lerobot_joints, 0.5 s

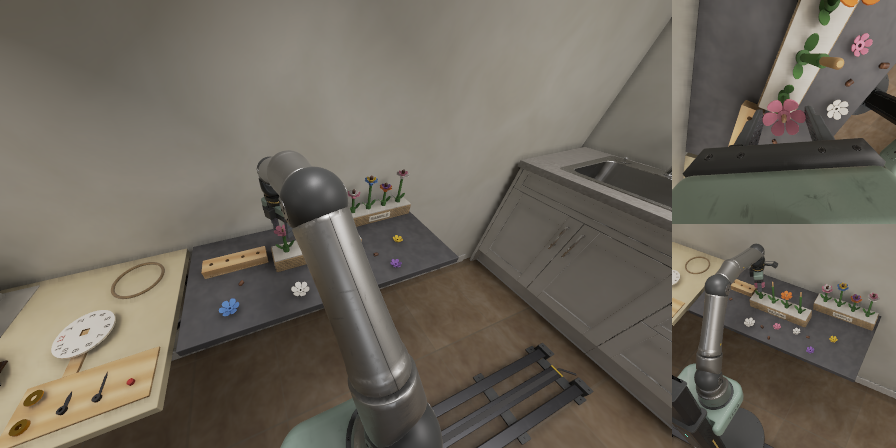R joints -13 35 -8 77 5 68 65, 628 85 158, -1 0 -100, -86 -50 0, 59. Torso joints 443. Base. Camera 13 120 665, 73 -27 -63, -35 -94 0
{"j1.pos": -13.4, "j2.pos": 35.1, "j3.pos": -8.1, "j4.pos": 77.5, "j5.pos": 5.1, "j6.pos": 68.1, "j7.pos": 64.5, "grip.pos": 53, "t1.pos": 442.6, "forward.pos": 0.0, "left.pos": 0.0, "turn_left.pos": 0.0}

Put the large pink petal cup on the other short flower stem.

{"j1.pos": -13.4, "j2.pos": 35.2, "j3.pos": -8.1, "j4.pos": 77.8, "j5.pos": 5.1, "j6.pos": 67.5, "j7.pos": 64.5, "grip.pos": 65, "t1.pos": 442.6, "forward.pos": 0.0, "left.pos": 0.2, "turn_left.pos": 0.0}
